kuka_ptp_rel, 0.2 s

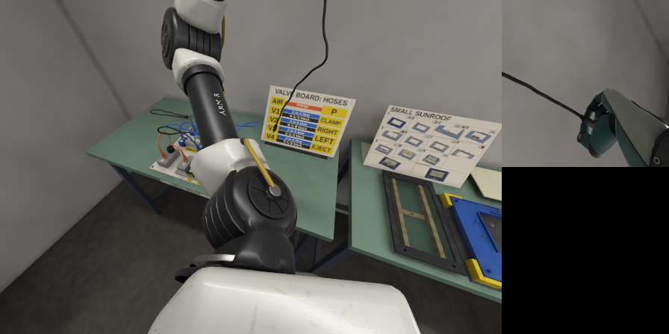R joints 119 58 106 -30 -89 -123, -128 -637 824, -69 -71 13, 72 -66 20, 1, tips 18 36 106, 19 57 107, 7 45 63, -10 43 55, -22 42 50. Torso joints 440. Base. Head -85 49. Camera -3 -85 679, 6 -65 -76, -100 -9 0

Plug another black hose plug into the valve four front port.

PTP_REL {A1 -0.04, A2 0.05, A3 0.01, A4 0.04, A5 -0.02, A6 0.05}
GRIP(0.0)
